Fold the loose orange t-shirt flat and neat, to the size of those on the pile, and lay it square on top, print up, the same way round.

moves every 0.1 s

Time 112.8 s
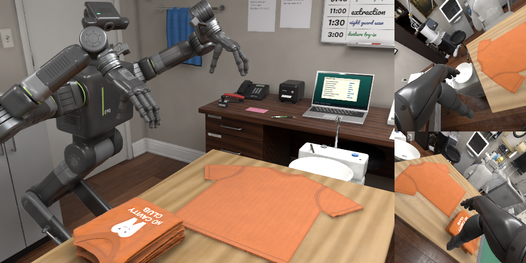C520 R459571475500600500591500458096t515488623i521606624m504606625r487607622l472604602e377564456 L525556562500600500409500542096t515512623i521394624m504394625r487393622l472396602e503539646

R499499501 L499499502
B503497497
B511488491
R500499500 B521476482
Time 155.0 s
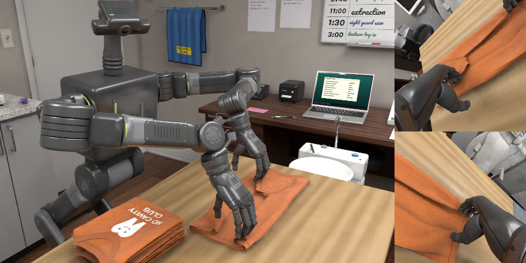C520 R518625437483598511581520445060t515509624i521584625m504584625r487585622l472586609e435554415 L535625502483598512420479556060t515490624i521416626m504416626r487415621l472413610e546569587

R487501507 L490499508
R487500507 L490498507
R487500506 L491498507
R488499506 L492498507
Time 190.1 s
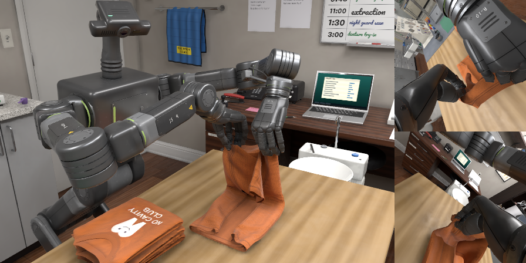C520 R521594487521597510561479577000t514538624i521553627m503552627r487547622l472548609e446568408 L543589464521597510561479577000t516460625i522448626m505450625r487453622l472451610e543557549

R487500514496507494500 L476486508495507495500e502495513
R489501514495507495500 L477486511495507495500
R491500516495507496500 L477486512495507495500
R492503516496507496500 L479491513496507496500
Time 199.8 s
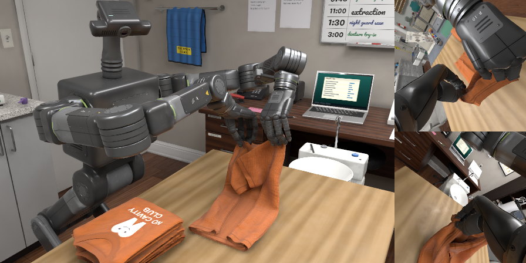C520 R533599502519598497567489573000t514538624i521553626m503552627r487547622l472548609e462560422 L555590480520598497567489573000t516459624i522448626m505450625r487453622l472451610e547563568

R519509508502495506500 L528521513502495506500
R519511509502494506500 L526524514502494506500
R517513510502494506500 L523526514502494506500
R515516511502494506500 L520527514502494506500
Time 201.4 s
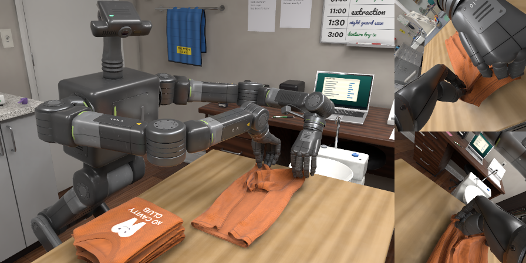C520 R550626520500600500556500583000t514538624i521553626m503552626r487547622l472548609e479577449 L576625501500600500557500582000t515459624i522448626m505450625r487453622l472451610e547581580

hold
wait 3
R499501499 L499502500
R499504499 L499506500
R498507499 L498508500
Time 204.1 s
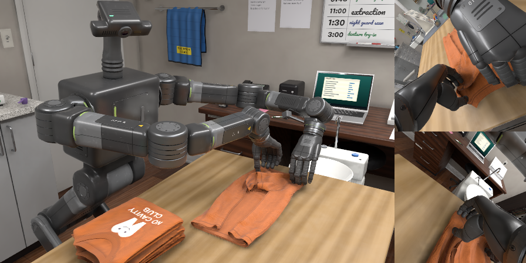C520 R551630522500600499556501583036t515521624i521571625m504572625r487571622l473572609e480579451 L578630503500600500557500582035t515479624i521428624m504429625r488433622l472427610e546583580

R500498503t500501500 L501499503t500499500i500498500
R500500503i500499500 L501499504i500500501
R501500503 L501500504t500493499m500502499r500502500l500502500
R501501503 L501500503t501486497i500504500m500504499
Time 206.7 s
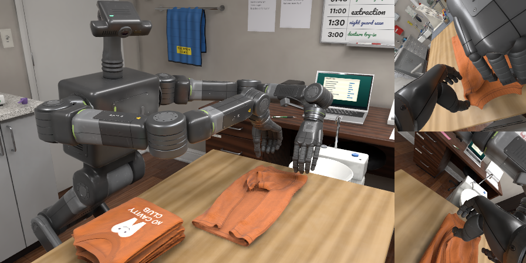C520 R550615521500600500556500583034t515522624i521571625m504572625r487572622l473574609e480572449 L579619505500600500544500590059t515490625i521416626m504416626r487415621l473413609e546579585

R486488483 L493491501497483500500
R483488480e489491476 L490492501497482499500
R481489476e487490473 L488492501496481499500e492496527
R478489472e484492470 L485492501496481500500e491495527
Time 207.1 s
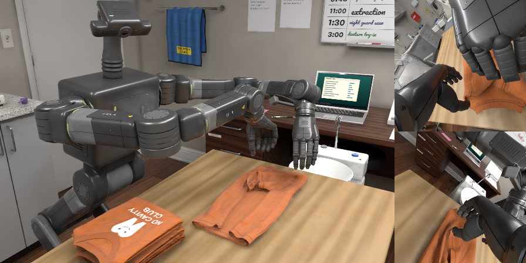C520 R545610513500600500556500583034t515522624i521571625m504572625r487572622l473574609e475568440 L576616505501600495521504598059t515490625i521416626m504416626r487415621l473413609e543579595

R475490469e480496468 L483493502496481500500e491495526
R472491466e477498466 L481494502497482500500
R471492463e474500465 L479494502497482500500
R470493461e471501465 L477494502497482500500
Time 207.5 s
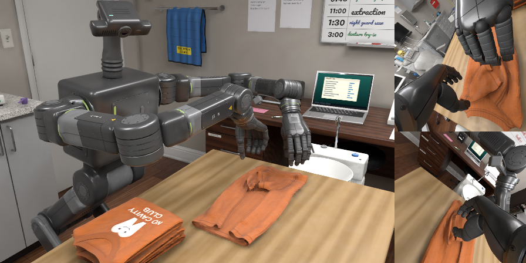C520 R534607500500600500556500583034t515522624i521571625m504572625r487572622l473574609e466567426 L569614506503600491495509599059t515490625i521416626m504416626r487415621l473413609e540576605

R469494460e468500466 L476495503497483500500
R468494459e466501468 L476496503497483500500
R468495459e464502470 L476497502497484500500
R469497459e462503472 L475497502497485501500
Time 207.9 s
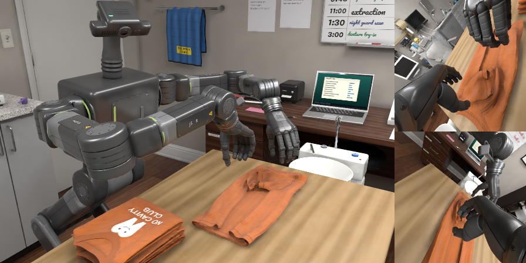C520 R523605486500600500556500583034t515522624i521571625m504572625r487572622l473574609e452567412 L561613507506599488475513596059t515490625i521416626m504416626r487415621l473413609e536575612

R470497461 L476497502497486501500
R471498463 L478498503498487500500
R473498466 L480499502498488500500
R476498469 L482498501498490500500
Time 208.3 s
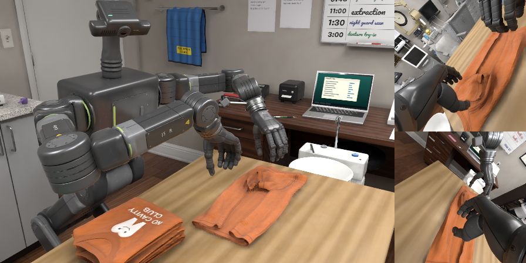C520 R510604469500600500556500583034t515522624i521571625m504572625r487572622l473574609e437569403 L552612508508599486455517588059t515490625i521416626m504416626r487415621l473413609e534575615

R482499477 L486498501499493500500
R490500489 L492499501500496500500
hold
hold
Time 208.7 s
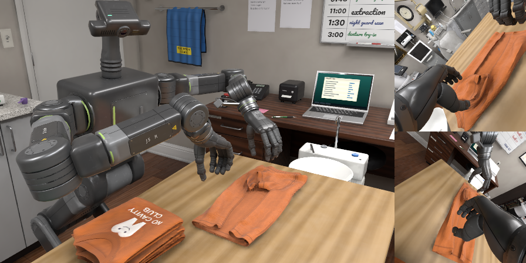C520 R506605462500600500556500583034t515522624i521571625m504572625r487572622l473574609e430571401 L548612508509598485449517584059t515490625i521416626m504416626r487415621l473413609e534575615

hold
hold
hold
L498504489498499499500
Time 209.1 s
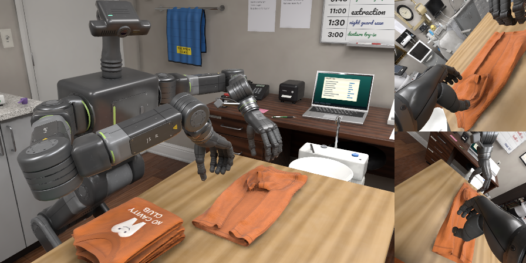C520 R506604463500600500556500583034t515522624i521571625m504572625r487572622l473574609e431570401 L548612508509598485449518584059t515490625i521416626m504416626r487415621l473413609e534575615

L498511480497497499500
L498515476497496498500
L499514479497496498500
L499512484496496497500
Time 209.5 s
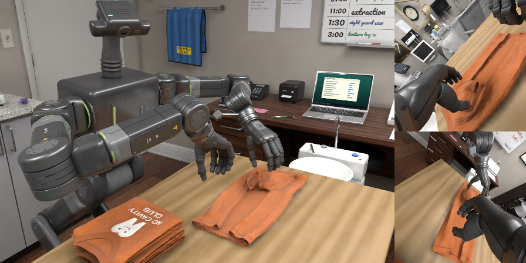C520 R506605463499600500556500583034t515522624i521571625m504572625r487572622l473574609e431570401 L548618499512597481445522581059t515490625i521416626m504416626r487415621l473413609e538579607

L499511490496497497500
L499512495
L499513498499499500500
L500512499
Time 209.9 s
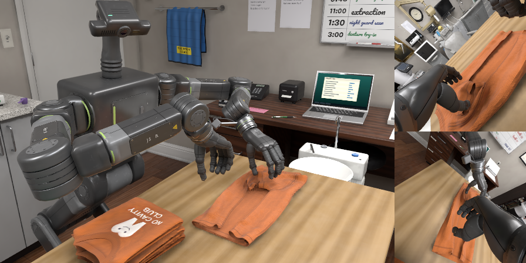C520 R506604463500600500556500583034t515522624i521571625m504572625r487572622l473574609e431570401 L548623497514597479444526579059t515490625i521416626m504416626r487415621l473413609e539583605

L499511500
L500507499
R499499500 L501504499
L505500497500500499500
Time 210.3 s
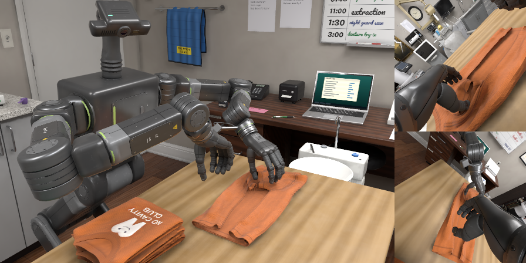C520 R506604463500600500556500583034t515522624i521571625m504572625r487572622l473574609e431570401 L549626496514597479444526579059t515490625i521416626m504416626r487415621l473413609e539584604

L509499495
L511498493e504496494
Re500498500 L512498492
L513498492
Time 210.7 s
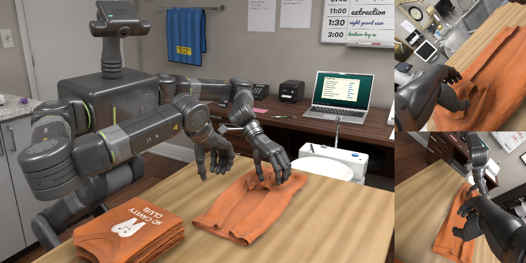C520 R506604463500600500556500583034t515522624i521571625m504572625r487572622l473574609e431570401 L554626493515597479444526579059t515490625i521416626m504416626r487415621l473413609e540583602

L513498492
L514498492
L514497491
L514497491
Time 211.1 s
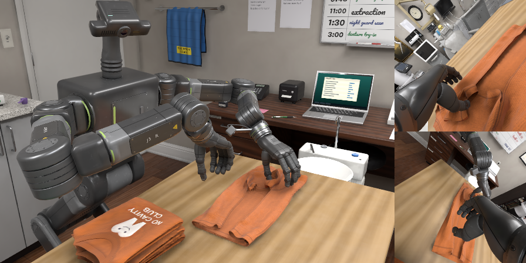C520 R506604463500600500556500583034t515522624i521571625m504572625r487572622l473574609e430570401 L559626490515597479444526579059t515490625i521416626m504416626r487415621l473413609e541583599

L513496491
L511495491
L511493492
L510492492
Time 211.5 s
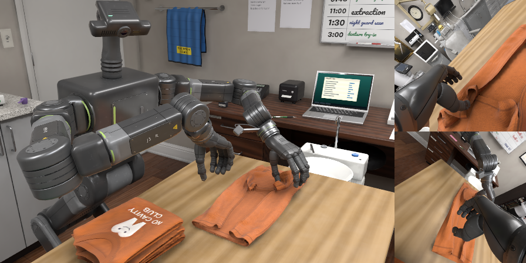C520 R506604463500600500556500583034t515522624i521571625m504572625r487572622l473574609e430570401 L565624486515597479444526579059t515490625i521416626m504416626r487415621l473413609e543583596

L510492491
L511494490
L512495490
L512496489
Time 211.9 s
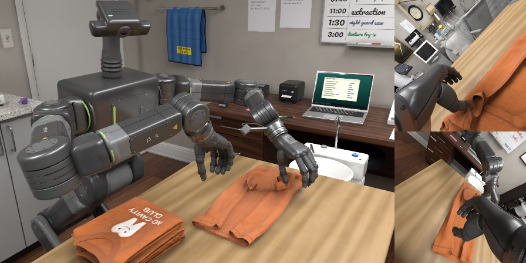C520 R506604463500600500556500583034t515522624i521571625m504572625r487572622l473574609e430570401 L570622482515597479444526579059t515490625i521416626m504416626r487415621l473413609e544582591

L513497489
L513498488
L514498487
L515498486e504497483
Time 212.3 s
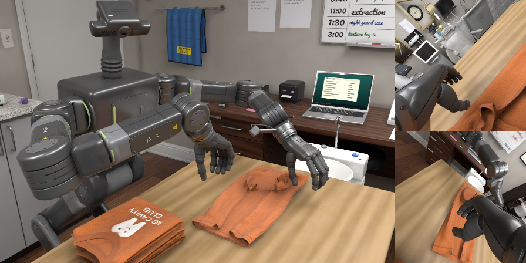C520 R506604463500600500556500583034t515522624i521571625m504572625r487572622l473574609e430570401 L575622478515597479444526579059t515490625i521416626m504416626r487415621l473413609e545582586

L514498486e503496484
L509498491
hold
hold
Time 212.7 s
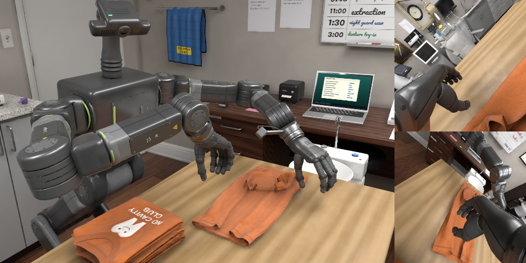C520 R506604463500600500556500583034t515522624i521571625m504572625r487572622l473574609e430570401 L579622474515597479444526579059t515490625i521416626m504416626r487415621l473413609e546581582

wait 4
L499499501
hold
hold
hold
L493488504
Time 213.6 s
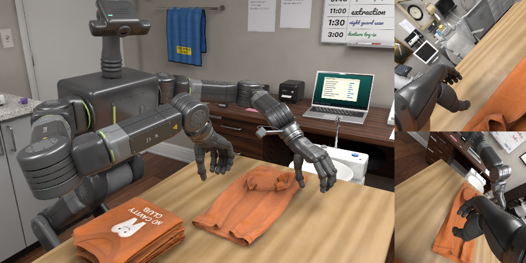C520 R506604463500600500556500583034t515522624i521571625m504572625r487572622l473574609e430570401 L579622474515597479444526579059t515490625i521416626m504416626r487415621l473413609e546581582

L486478507
L480475510499500499500
L477482511499500499500
L474490514499500499500
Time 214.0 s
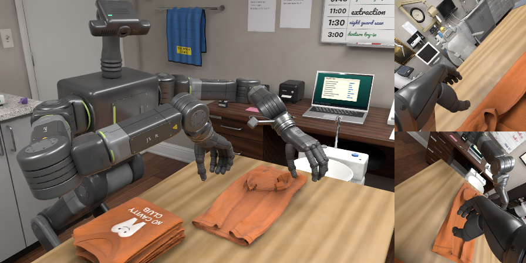C520 R506604463500600500556500583034t515522624i521571625m504572625r487572622l473574609e430570401 L574615477516596478444527578059t515490625i521416626m504416626r487415621l473413609e546579586

L470496515499500499500
L465500517
L462500518499500500500e495500518
L461500519499500499500e495499518
